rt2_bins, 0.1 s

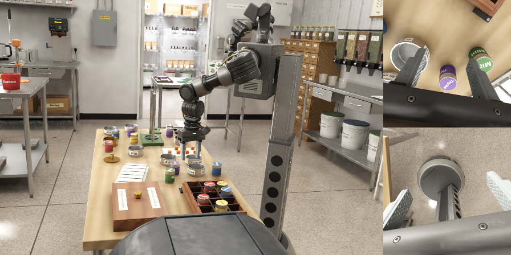R 319 -379 383, 0 0 -100, -48 -88 0, 110. L 176 587 117, 0 0 -100, 59 81 0, 60. Base. Camera -357 1881 625, 37 -89 -26, -92 -40 6

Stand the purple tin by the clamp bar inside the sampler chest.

0 128 128 128 128 128 128 0 140 113 128 128 128 120 115 128 128 128
